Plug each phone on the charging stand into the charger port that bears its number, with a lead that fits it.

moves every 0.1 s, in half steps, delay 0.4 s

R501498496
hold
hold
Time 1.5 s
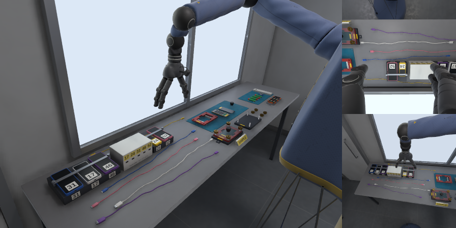C526 R506602491500600500429500430152t500408677i515590678m485590678e593485548

R499498497
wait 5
R501500496t500501500i500499500m500499500
R504506495500494500500t500509500i500491500m500491500
R507514492500486500500t500512500i500488500m500488500
R510526491500480500500t500511499i500489499m500489499
R513534488502474501500t500508499i500490499m500490499
R515538486502470501500t500507500i500489500m500489500
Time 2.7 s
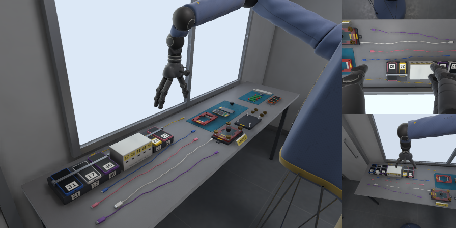C526 R506603491501600500430500428152t500411677i515587679m485587679e593486548

R515538486500468500500t500506500i500488500m500488500
R515540486500468500500t500506500i500488500m500488500e493514502
R515540486500468500500t500507500i500488500m500488500e494512500
R518540485500468500500t500508500i500488500m500488500e493516502
R518540485500468500500t500508500i500488500m500488500e491518501
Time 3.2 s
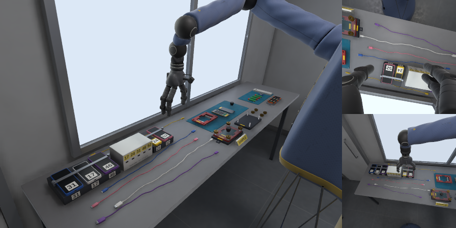C526 R510612489501600500451501413119t500426677i515568678m485568678e592489549

R515540486500468500500t500509500i500488498m500488498e491518501
R515540486500468500500t500509500i500488492m500488492e491518501
R517540489500468500500t500510500i500488487m500488487e491518501
R515538486499468502500t500510500i500488485m500488485
R515538486499470502500t500510498i500489490m500489490
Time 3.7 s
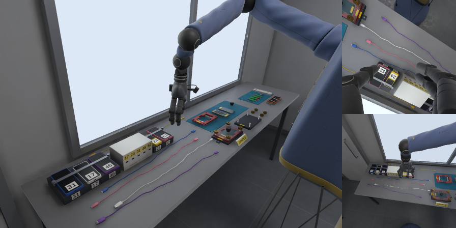C526 R514624486501600500480500402089t500438677i515550678m485550678e589492548

R517540487500470500500t500512490i500489495m500489495
R515540486502468501500t500512485i500490498m500490498
R515540486502468501500t500511485i500494499m500494499
R515540486500468500500t500510491i500494500m500494500e487516493
R515540486500468500500t500508496i500495500m500495500
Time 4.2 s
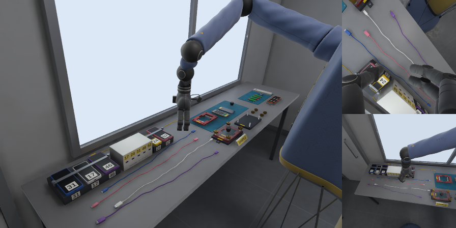C526 R519636483500600500511500401054t500454674i515530661m485530661e587497548

R517540487500468500500t500507499
R517540487500468500500t500505500i500498500m500498500
R515536488500472500500t500507500
R512532489500474500500t500503499i500499499m500499499
R510524491500480500500t500506497i500495498m500495498
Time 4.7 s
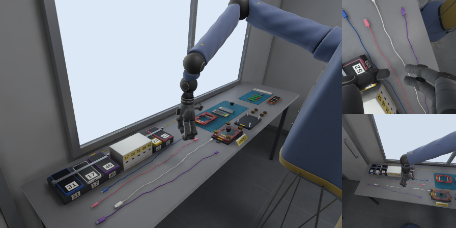C526 R523648480500600500541500409028t500470658i515521660m485521660e583501546

R507516492500486500500t500501500i500499500m500499500
R504508495t500505499i500497499m500497499e497502497
Rt500501502i500503501m500503501
hold
Rt500499501
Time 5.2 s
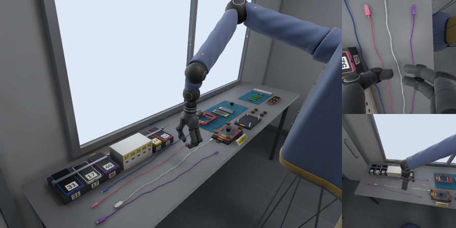C526 R526656478500600500560500420018t500477657i515518659m485518659e581505545

hold
hold
R501496496
hold
R499496496
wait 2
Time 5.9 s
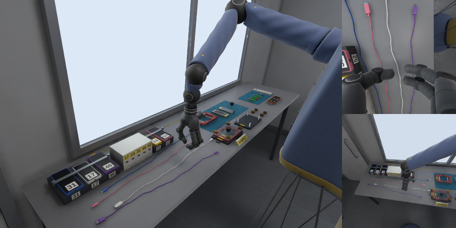C526 R526657478500600500561500420020t500478659i515520660m485520660e581505544

hold
B500502500
B500508501
B500517502
B500527502
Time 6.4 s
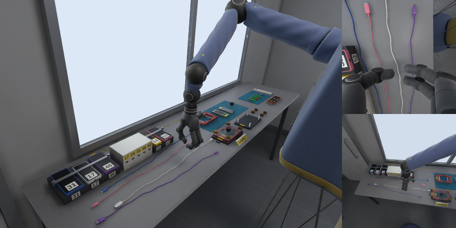C526 R526656478500600500561500420020t500478659i515520660m485520660e580504544

B500535503
B500543504
B499550505
B499556505
B500560505
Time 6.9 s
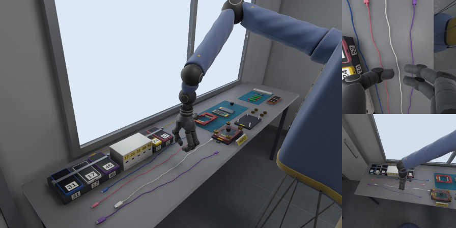C526 R518656469500600500561500421020t500478659i515520660m485520660e571505535

B500564506
B499567506
B499568506
B500568506
B500566506
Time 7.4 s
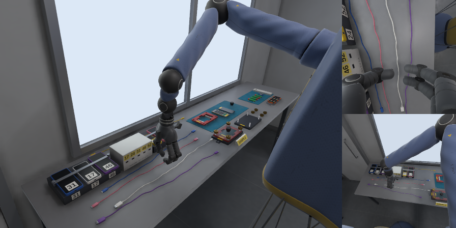C526 R494656443500600500563500422020t500478659i515520660m485520660e546505511

B499563506
B499559506
B500554505
B500548504
B500541504
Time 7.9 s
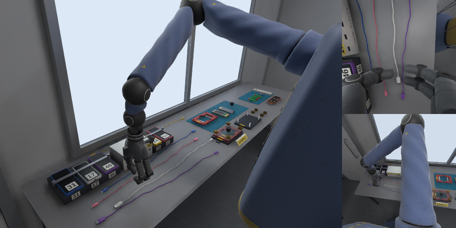C526 R468656413500600500564500424020t500478659i515520660m485520660e518504482

B500533504
B500525502
B500516501
B500507501
R504498501
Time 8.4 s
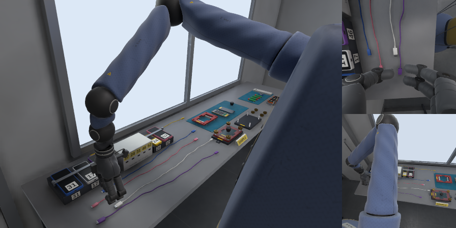C526 R450656392501600500566500425020t500478659i515520660m485520660e499504462

hold
hold
hold
hold
R499512496
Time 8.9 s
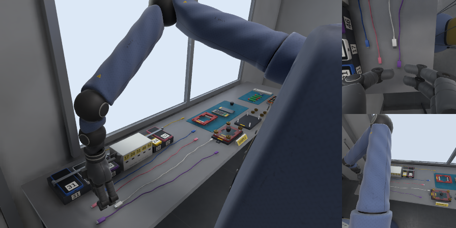C526 R447656389500600500566500425020t500478659i515520660m485520660e496505459

R501526498499500502500
R501542498497500503500
R501552498496500505500
R503556497496500505500e495550513
R501552496e494542506
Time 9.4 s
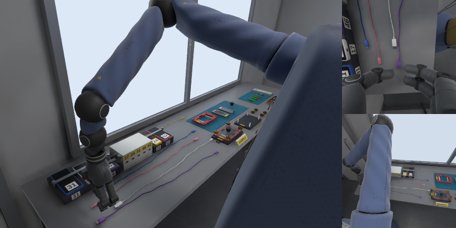C526 R447659388500600500566500425020t500478659i515520660m485520660e496507459

R501540498499500502500e494536504
R501524498e497524503
R501510498e499510502
R501502496
hold
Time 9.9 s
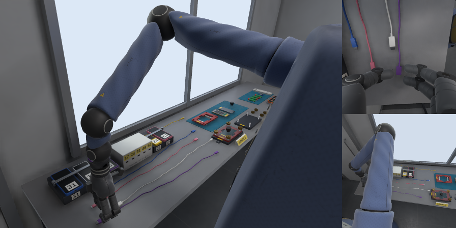C526 R447674389497600497566500425020t500478659i515520660m485520660e494519461

hold
R499510497
R498522495
R498524495
R499518497
